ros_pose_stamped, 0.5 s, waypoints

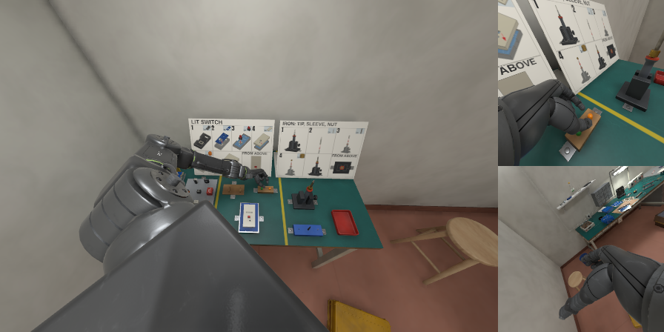R 460 -347 664, 91 16 -38, 7 -97 -25, 81, tips 13 -10 103, 18 89 104, 3 90 105, -11 90 102, -24 88 86. L 473 313 63, 13 -63 -77, -98 -19 0, 9, tips 12 -24 105, 13 -54 105, 6 -37 62, -8 -33 55, -18 -33 50. Base. Head 45 51. Camera 106 55 748, 44 45 -78, 71 -70 0
right_pose: {position: {x: 0.4605, y: -0.3468, z: 0.6638}, orientation: {x: -0.828, y: 0.039, z: -0.545, w: 0.125}}
right_gripper: {position: 0.0806}
right_thumb: {thumb_x: 0.0125, thumb_y: -0.0104, thumb_z: 0.1033}
right_index: {index_x: 0.0178, index_y: 0.0890, index_z: 0.1043}
right_middle: {middle_x: 0.0033, middle_y: 0.0896, middle_z: 0.1053}
right_ring: {ring_x: -0.0106, ring_y: 0.0899, ring_z: 0.1022}
right_little: {little_x: -0.0237, little_y: 0.0878, little_z: 0.0858}
left_pose: {position: {x: 0.4734, y: 0.3129, z: 0.0626}, orientation: {x: 0.725, y: -0.598, z: 0.265, w: 0.216}}
left_gripper: {position: 0.0093}
left_thumb: {thumb_x: 0.0123, thumb_y: -0.0237, thumb_z: 0.1046}
left_index: {index_x: 0.0127, index_y: -0.0545, index_z: 0.1053}
left_middle: {middle_x: 0.0057, middle_y: -0.0368, middle_z: 0.0624}
left_ring: {ring_x: -0.0080, ring_y: -0.0333, ring_z: 0.0551}
left_little: {little_x: -0.0181, little_y: -0.0330, little_z: 0.0504}
base: {forward: 0.0000, left: 0.0000, turn_left: 0.000}
head: {pan: 0.790, tilt: 0.889}

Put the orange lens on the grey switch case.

right_pose: {position: {x: 0.4601, y: -0.3470, z: 0.6638}, orientation: {x: -0.828, y: 0.039, z: -0.546, w: 0.125}}
left_pose: {position: {x: 0.4781, y: 0.3190, z: 0.0484}, orientation: {x: 0.783, y: -0.496, z: 0.318, w: 0.201}}
left_gripper: {position: 0.0091}
left_index: {index_x: 0.0126, index_y: -0.0542, index_z: 0.1054}
left_middle: {middle_x: 0.0056, middle_y: -0.0370, middle_z: 0.0615}
left_ring: {ring_x: -0.0080, ring_y: -0.0333, ring_z: 0.0550}
left_little: {little_x: -0.0174, little_y: -0.0333, little_z: 0.0499}
base: {forward: -0.0001, left: 0.0001, turn_left: 0.000}
